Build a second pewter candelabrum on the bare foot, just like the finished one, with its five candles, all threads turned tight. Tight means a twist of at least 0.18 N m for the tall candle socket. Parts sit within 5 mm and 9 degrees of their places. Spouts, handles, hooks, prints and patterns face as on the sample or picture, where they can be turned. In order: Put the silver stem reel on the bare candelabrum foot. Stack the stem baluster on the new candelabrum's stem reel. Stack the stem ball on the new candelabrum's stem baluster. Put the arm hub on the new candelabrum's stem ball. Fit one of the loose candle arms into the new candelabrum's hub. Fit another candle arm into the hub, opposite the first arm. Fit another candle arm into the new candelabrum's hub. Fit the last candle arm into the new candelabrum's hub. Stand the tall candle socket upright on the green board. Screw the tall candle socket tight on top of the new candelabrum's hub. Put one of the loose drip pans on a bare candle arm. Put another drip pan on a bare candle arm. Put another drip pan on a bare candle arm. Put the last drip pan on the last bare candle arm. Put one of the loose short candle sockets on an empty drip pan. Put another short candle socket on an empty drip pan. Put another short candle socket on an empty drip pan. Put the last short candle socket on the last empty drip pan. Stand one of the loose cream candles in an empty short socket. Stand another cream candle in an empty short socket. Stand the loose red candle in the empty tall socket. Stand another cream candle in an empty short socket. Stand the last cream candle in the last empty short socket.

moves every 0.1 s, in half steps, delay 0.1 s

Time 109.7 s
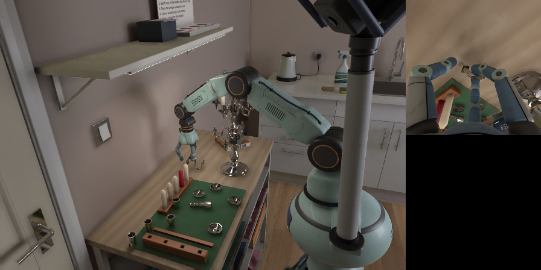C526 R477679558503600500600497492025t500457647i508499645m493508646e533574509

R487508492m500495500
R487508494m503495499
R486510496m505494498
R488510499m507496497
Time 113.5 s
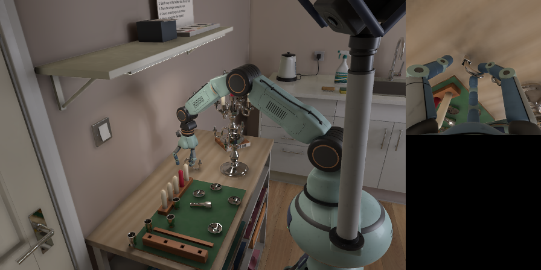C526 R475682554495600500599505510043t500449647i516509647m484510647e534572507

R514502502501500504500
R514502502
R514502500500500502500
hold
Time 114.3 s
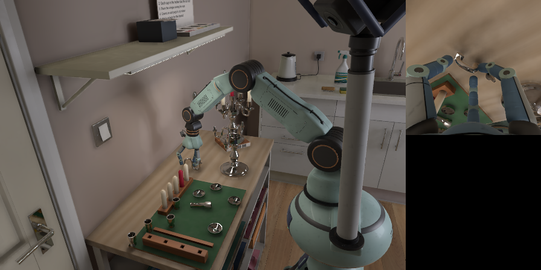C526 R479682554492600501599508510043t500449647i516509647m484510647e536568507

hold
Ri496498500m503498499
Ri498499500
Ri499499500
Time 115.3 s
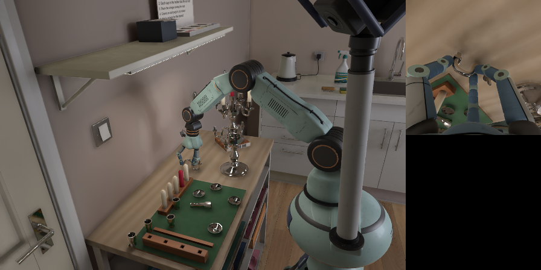C526 R479682554492600501599508510031t500451647i509505647m490505647e536568508

Rt500506499i496498498m504498499
Rt500509499i494497497m506497498
Rt500511498i493496496m508496497
Rt500513498i492495496m509494496
Rt500514498i491493495m510493495
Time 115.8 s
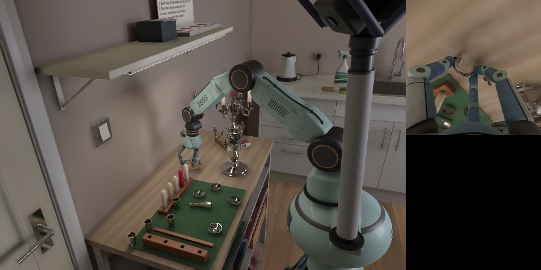C526 R479682554492600501599508510029t500453647i508505647m492506648e536568507

Rt500515498i490492494m511492494
hold
hold
R500486500
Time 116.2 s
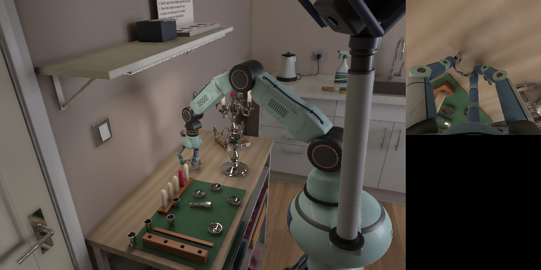C526 R479682554492600501599507510028t500454647i509505648m492506648e536568507

R502470500500500502500
R507454495498506504500
R514442488496512503500
R522424483494516503500
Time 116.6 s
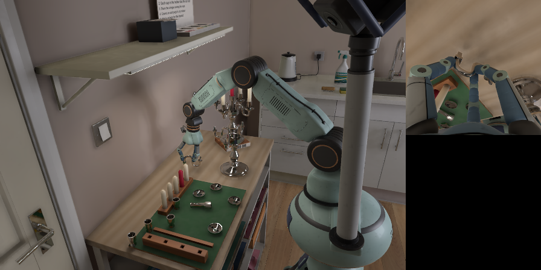C526 R480675554491600500599509507028t500455647i509506648m492506648e538565506

R531410480491518505500
R539402481490520503500
R545398481490520503500
R552400486492520501500
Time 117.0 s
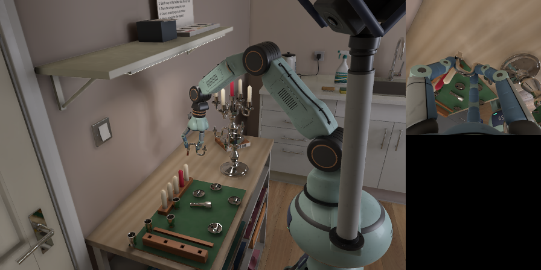C526 R487655549488599496599512492028t500455647i509506648m492506648e548552501

R558404487494520499500
R563408492494520497500
R569412494495518495500
R579420500495518493500
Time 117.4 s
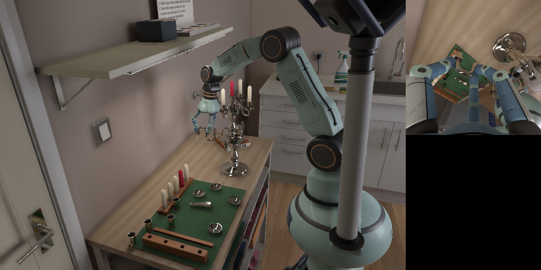C526 R500635547486599493597512477028t500455647i509506648m492506648e560540493

R588432503497518492500
R598450504499518490500
R604472505499516490500
R602502503501514490500
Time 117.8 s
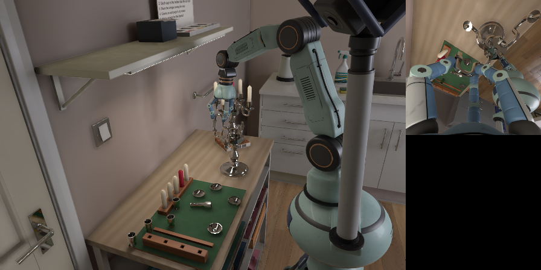C526 R519622547491599494593506464028t500455647i509506648m492506648e572532486

R595528500501514488500
R575544493501512488500
R556550489503510488500
R536542488503506490500
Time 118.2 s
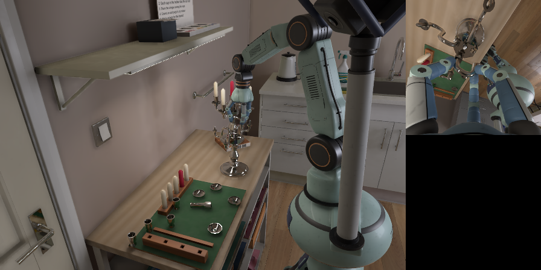C526 R538629547497600495589500455028t500455647i509506648m492506648e578529482

R521530491503504494500
R511516495
hold
hold
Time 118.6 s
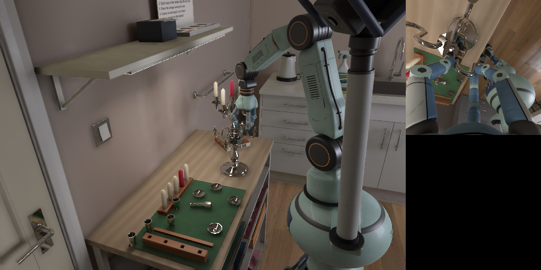C526 R542634545500600497588498453028t500455647i509506648m492506648e579529481

hold
R500500500498500498500
R500504500497500496500
R502508500497502496500
R502510500
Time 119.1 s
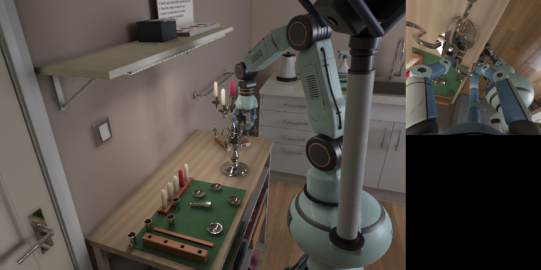C526 R542635545502600496588496453028t500455647i509506648m492506648e578530482

R500510498
R500510498
R500508500
R500508502
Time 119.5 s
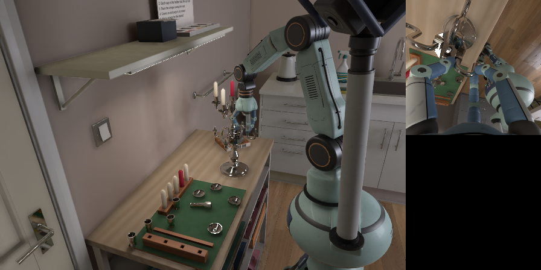C526 R543637545503600495588495452028t500455647i509506648m492506648e577530483

R500510500
R500510500
R500508500
R500508500
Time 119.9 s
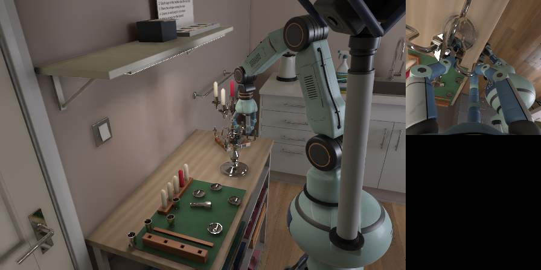C526 R543639545503600495588495452028t500455647i509506648m492506648e577531484

R500510500
R500510500
R500510498
R500510498
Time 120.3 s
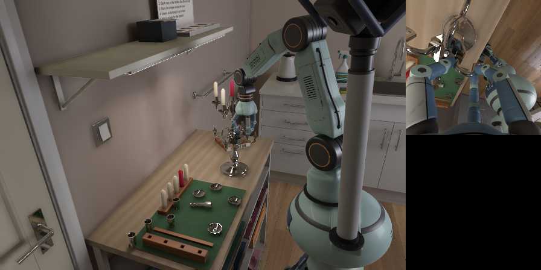C526 R543641545503600495588495452028t500455647i509506648m492506648e576531485

R500506500
R500498500
hold
hold
